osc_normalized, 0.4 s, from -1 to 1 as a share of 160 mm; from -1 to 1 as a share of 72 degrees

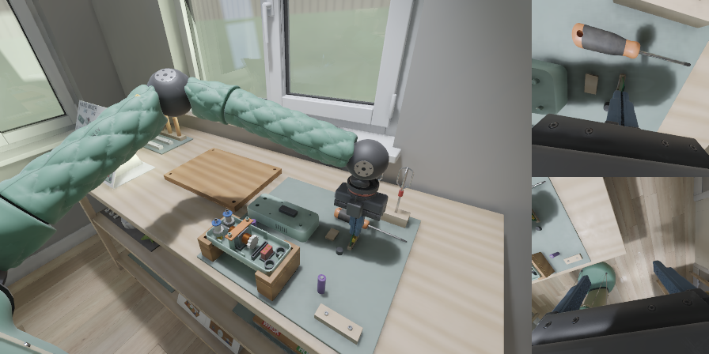R 564 -478 317, 0 0 -100, 0 -100 0, 110. L 759 -153 58, 0 0 -100, 9 -100 0, 2. Base. Camera 263 -335 553, 60 59 -54, 67 -74 -7

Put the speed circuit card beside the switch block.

[0.000, 0.000, 0.000, 0.000, 0.000, 0.000, -1.00, 0.003, 0.004, 0.045, 0.000, 0.000, 0.000, 1.00, 0.000, 0.000, 0.000]
